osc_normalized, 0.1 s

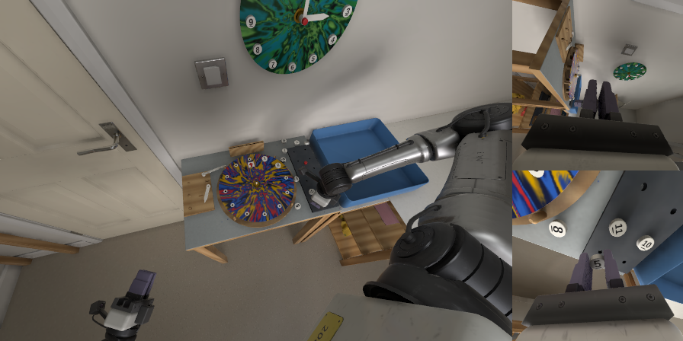R 235 -389 42, 0 -1 -100, 15 -99 1, 22. L 418 163 118, 57 -82 2, -1 2 100, 8. Base. Head -43 59. Camera 209 -46 692, 37 -35 -86, -69 -73 0

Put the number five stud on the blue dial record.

[0.075, 0.097, 0.038, -0.002, -0.001, -0.155, 1.00, 0.000, 0.000, 0.000, 0.000, 0.000, 0.000, 0.81, 0.000, 0.000, 0.000, 0.000, 0.000]
